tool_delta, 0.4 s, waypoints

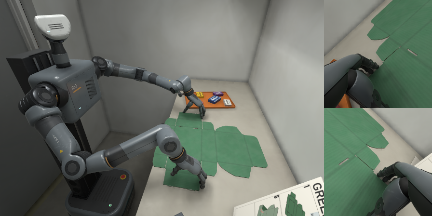R 89 608 434, -14 99 3, 98 14 -13, 96, tips 17 -13 122, 29 106 123, 6 106 125, -18 107 121. L 187 608 892, -14 99 3, -94 -15 29, 96, tips 17 13 122, 29 -106 123, 6 -107 125, -18 -107 121. Base. Camera 1483, -1 53 85, 100 3 0

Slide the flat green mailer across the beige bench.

R502450509502501502500t500500500i500500500m500498500r500500500 L506556510499498502500t500500500i500500500m500502500r500500500 B500500500
